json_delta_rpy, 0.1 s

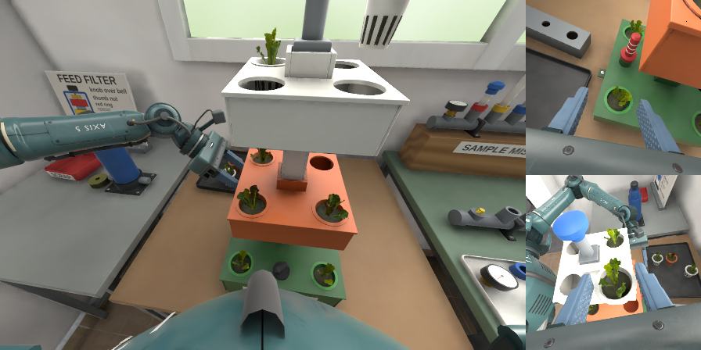R 382 -137 492, 4 81 -59, 100 -4 0, 52. L 455 52 150, -4 -72 -69, -100 6 0, 61. Base. Head 0 42. Camera 113 0 466, 74 0 -67, 0 -100 0

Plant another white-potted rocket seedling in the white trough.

{"right": {"position": {"x": -19.8, "y": 8.0, "z": -1.8}, "rotation": {"roll": 0.1, "pitch": 0.0, "yaw": -2.4}, "grip": 0.46}}
